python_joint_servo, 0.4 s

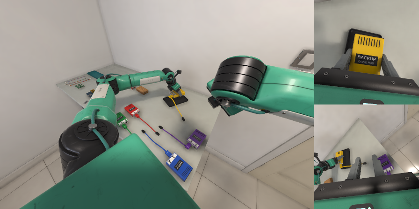R joints 106 3 -80 113 -116 99 -52, 486 130 326, 68 14 -72, -22 -89 -39, 28. L joints 68 66 -70 87 -101 58 6, 703 478 86, 50 -15 -85, -25 -97 2, 70. Torso joints 577. Camera 111 66 575, 50 56 -66, 75 -67 0
right.servo_j([1.845, 0.056, -1.404, 1.965, -2.024, 1.731, -0.901])
right.gripper.move(0.028)
left.servo_j([1.185, 1.154, -1.221, 1.514, -1.758, 1.006, 0.097])
left.gripper.move(0.070)
torso.move(0.577)

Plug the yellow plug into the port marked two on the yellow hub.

left.servo_j([1.170, 1.159, -1.219, 1.502, -1.754, 0.966, 0.043])
left.gripper.move(0.060)
